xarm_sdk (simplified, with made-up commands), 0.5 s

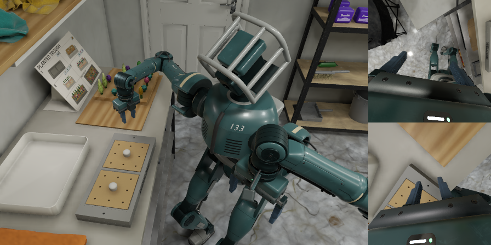R 213 -447 127, -3 -6 -100, -100 -1 3, 40. L 320 260 351, 0 0 -100, 0 -100 0, 110. Base. Camera 727 416 960, -54 -53 -66, -71 70 2
right.set_servo_cartesian([212.6, -447.2, 127.3, 178.3, -3.7, -89.1])
right.set_gripper_position(311)
left.set_servo_cartesian([319.7, 259.6, 351.4, 180.0, 0.0, 0.1])
left.set_gripper_position(850)
base.move(0.0, 0.0, 0.0)

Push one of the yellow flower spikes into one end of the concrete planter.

right.set_servo_cartesian([153.9, -501.2, 132.5, 177.9, -6.1, -110.5])
left.set_servo_cartesian([319.6, 259.5, 352.1, 180.0, 0.0, 0.0])
base.move(-0.3, 0.1, 0.0)
